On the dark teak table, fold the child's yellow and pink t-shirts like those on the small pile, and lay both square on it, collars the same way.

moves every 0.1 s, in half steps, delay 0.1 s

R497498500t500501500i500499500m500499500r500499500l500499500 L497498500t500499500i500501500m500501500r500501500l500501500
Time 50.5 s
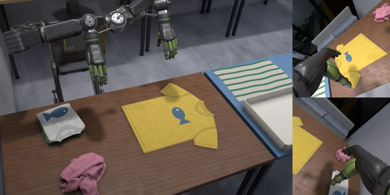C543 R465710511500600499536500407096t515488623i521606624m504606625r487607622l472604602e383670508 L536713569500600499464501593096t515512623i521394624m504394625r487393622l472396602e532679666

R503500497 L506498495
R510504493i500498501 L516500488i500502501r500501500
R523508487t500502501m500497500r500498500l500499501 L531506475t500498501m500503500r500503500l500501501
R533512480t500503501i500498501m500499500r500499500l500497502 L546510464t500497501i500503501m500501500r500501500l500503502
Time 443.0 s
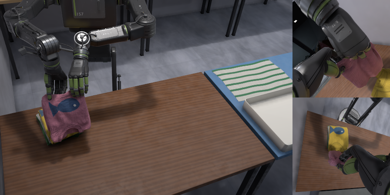C543 R418713474497577436504564577004t517539624i521559625m504557625r487553622l472554609e376666542 L443712482505592462500538592006t516461622i521440625m505440624r487444622l473442610e511672555

R504498480494476500500 L496498498500476500500
R504498483494478500500 L494498500500480500500e459498494
R502498487497484500500 L496500501500484500500
R502498493497490500500 L499498501500488500500
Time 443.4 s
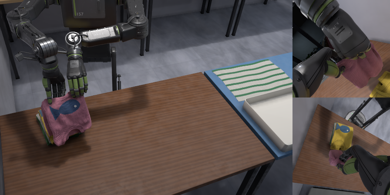C543 R419713468510575434489566574004t517539624i521559625m504557625r487553622l472554609e379665542 L441712481513592463483539591006t516461622i521440625m505440624r487444622l473442610e501672554

R501500499
hold
Li500506498
hold
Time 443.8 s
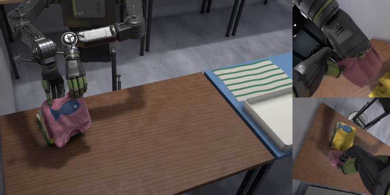C543 R419713467512574434486567573004t517539624i521559625m504557625r487553622l472554609e379666542 L441712481514592464479538590006t516461622i521440625m505440624r487444622l473442610e499672554

hold
hold
hold
R500496506 L501498504
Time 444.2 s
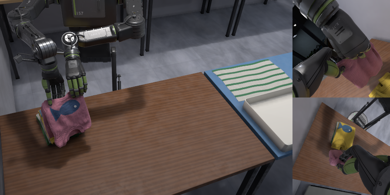C543 R419713467512574434487567573004t517539624i521559625m504557625r487553622l472554609e379666542 L441712481514592464479538590006t516461622i521440625m505440624r487444622l473442610e499672554

hold
hold
hold
hold
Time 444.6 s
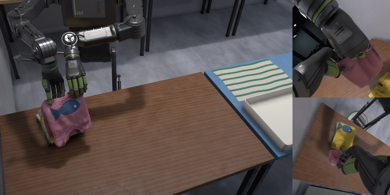C543 R419713467512574434487567573004t517539624i521559625m504557625r487553622l472554609e379666542 L441712481514592464479539590005t516461622i521440625m505440624r487444622l473442610e499672554

hold
hold
hold
R500504503 L501504501
R500512503 L500512503
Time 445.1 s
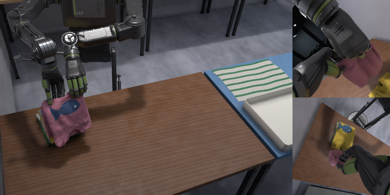C543 R419713467512574434487567573004t517539624i521559625m504557625r487553622l472554609e379666542 L441712481514592464479539590005t516461622i521440625m505440624r487444622l473442610e499672554

R498520504501500501500 L498520504
R497526506 L497526506
R495530507 L497530508
R494532508 L495532510
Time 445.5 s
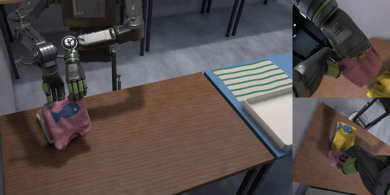C543 R419719467511575435486566573004t517539624i521559625m504557625r487553622l472554609e378669542 L440719481514592464479538590006t516461622i521440625m505440624r487444622l473442610e499676554

R494530511503500500500 L494530511e492512500
R492528512 L492528512
R489526518 L491524517497500500500
R488522522501498501500 L489524524
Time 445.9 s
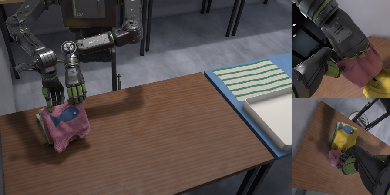C543 R417726470511576436486565574004t517539624i521559625m504557625r487553622l472554609e374673543 L438725483514592463479539590005t516461622i521440625m505440624r487444622l473442610e497679554

R486520526503496500500 L487522528497500500500
R483516529504496502500 L486516529
R482512530504498502500e473504506 L483514532497498500500
R483510532e473502506 L483512532e483522502
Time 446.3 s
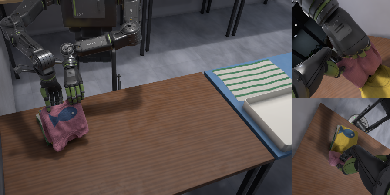C543 R413731475512577438484563576004t517539624i521559625m504557625r487553622l472554609e367675544 L435730489514591461479541589005t516461622i521440625m505440624r487444622l473442610e495682554

R483510532503498500500e473504506 L483512532499498499500e487534506
R483512532506498500500 L483512532e485542508
R485514528 L483512529497500500500e487542509
R485516528504498502500 L485516528e488542511
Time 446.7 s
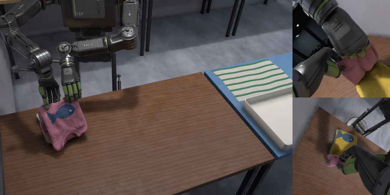C543 R409734481513579440483562577004t517539624i521559625m504557625r487553621l472554609e361676545 L431733495515591461478542588005t516461622i521440625m505440624r487444622l473442610e493688555

R486514526504498502500 L486516526e490540512
R488514522504498502500 L489514524497500500500e487530509
R492512518 L492510518
R495506513 L495506513
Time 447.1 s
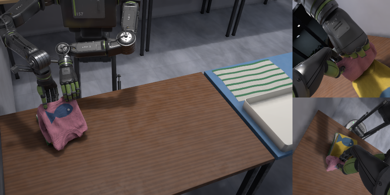C543 R406738486513581442481559578004t517539624i521559625m504557625r487553621l472554609e356678547 L428737500516590459478544587005t516461622i521440625m505440624r487444622l473442610e490697558

R498502507 L500504508
hold
R503498503501500501500
hold
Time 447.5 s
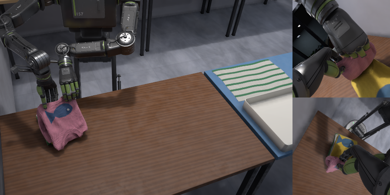C543 R406738487513581443481559579004t517539624i521559625m504557625r487553621l472554609e355679548 L427738501516590459478544587005t516461622i521440625m505440624r487444622l473442610e490697558

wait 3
R501496501
R503496500 L503496503
hold
hold
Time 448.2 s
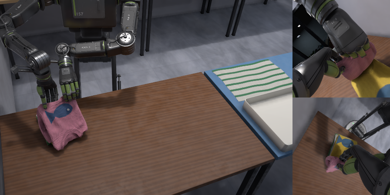C543 R406738487513581443481559579004t517539624i521559625m504557625r487553621l472554609e356679547 L427737501516590459478544587005t516461622i521440625m505440624r487444622l473442610e490697558

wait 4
R500502506 L498502507
R497506511501500499500 L497506511
R492512515503498500500 L494512517e491522508
R491514519 L491516519499498499500e487534515
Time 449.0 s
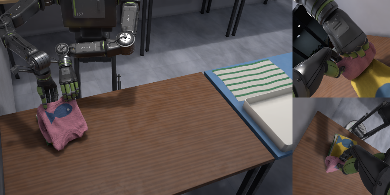C543 R405739487513581443481558579004t517539624i521559625m504557625r487553621l472554609e355679548 L427738501516590459478543587005t516461622i521440625m505440624r487444622l473442610e489698558

R488518522504498502500 L489520524
R488520522504498502500 L488520525497498500500
R486522523504498502500 L488520525e485528513
R488522525503496500500 L488522525e485536519
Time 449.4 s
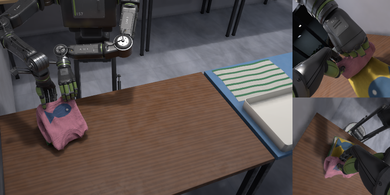C543 R403744491514583446479556580004t517539624i521559625m504557625r487553621l472554609e352681549 L424743506517589458478545587005t516461622i521440625m505440624r487444622l473442610e486704561

R488520525503496500500 L488520525e484530518
R486518526 L486520526497498500500
R486520526504498502500 L486520526e481524518
R486520526 L485520528e482532522
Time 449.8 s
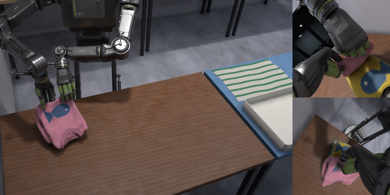C543 R399749497515584447477555581004t517539623i521559625m504557625r487553621l472554609e347683552 L421748511517589458477545586005t515461622i521440625m505440624r487444622l473442610e483710565

R486518526504498502500 L486518526e482528522
R486518526504496502500 L486518526497498500500e482526522
R488518525 L486518526e480528526
R486520526501498501500 L486520526e482526525
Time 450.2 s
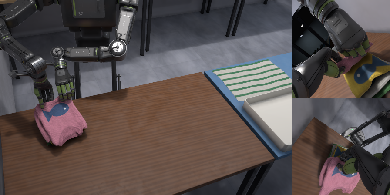C543 R395754503515586451475552582004t517539623i521559625m504557625r487553621l472554609e343686555 L417753517518588457476547585005t515461622i521440625m505440624r487444622l473442610e478718571

R486518523501498501500 L488520525500498500500e482524525
R486522523 L488522525e480528529
R488520522501498501500 L488520522
R489516521 L489516521499498501500
